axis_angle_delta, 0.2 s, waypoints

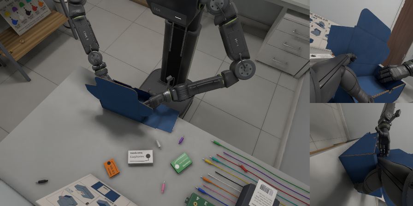R 542 -96 825, 56 8 -82, -11 99 2, 18, tips 12 23 104, 18 53 105, 3 54 105, -11 52 103, -22 52 92. L 491 70 881, 14 -91 -39, -97 -5 -22, 81, tips 15 32 89, 18 -110 90, 4 -111 91, -11 -111 88, -26 -107 67. Base. Camera 921 375 1740, -44 -23 -86, -51 86 3

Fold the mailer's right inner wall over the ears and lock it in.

right position: 0.2 -0.1 -0.4; rotation: 0.80 -0.40 -0.46 0.9; gripper: 2.5; thumb: 0.0 -0.2 0.0; index: -0.1 0.6 0.0; middle: 0.0 0.3 0.0; ring: 0.0 0.6 -0.1; little: -0.1 0.6 0.0
left position: -0.1 -0.6 -0.7; rotation: -0.79 0.61 -0.09 2.0; thumb: -1.9 -0.3 -0.2; index: 0.0 0.0 0.0; middle: 0.0 0.0 0.0; ring: 0.0 0.0 0.0; little: -1.2 0.2 0.0
base: 0.0 0.1 0.0
